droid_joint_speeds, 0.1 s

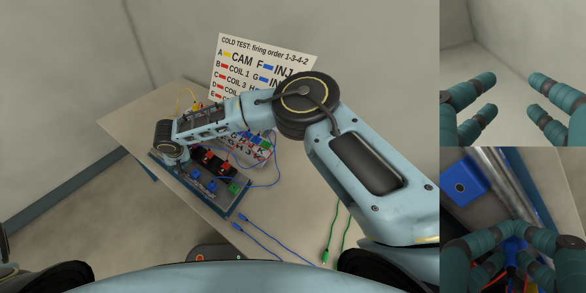R joints 102 -12 -116 79 94 -59 -18, 434 143 903, 23 9 -97, -34 94 0, 0, tips 19 -4 129, 19 5 130, -19 10 130, -19 -13 130. L joints 20 55 20 115 1 -2 86, 496 410 1451, 65 -14 75, 61 -49 -62, 30, tips 19 23 131, 19 -24 131, -19 -24 131, -19 23 131. Torso joints 706. Base. Head -2 52. Camera 125 0 1400, 61 -2 -79, -4 -100 0

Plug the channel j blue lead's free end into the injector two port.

[0.10, 0.06, 0.09, 0.09, 0.04, -0.08, 0.01, 1.00, 0.000, 0.000, 0.000, 0.000, 0.000, 0.000, 0.000, 0.000, 0.000, 0.000, 0.000, 0.000, -0.02, 0.01, 0.02, 0.03, 0.01, -0.02, 0.00, 0.73, 0.000, 0.000, 0.000, 0.000, 0.000, 0.000, 0.000, 0.000, 0.000, 0.000, 0.000, 0.000, 0.000, 0.000, 0.000, 0.00, 0.00, 0.00]
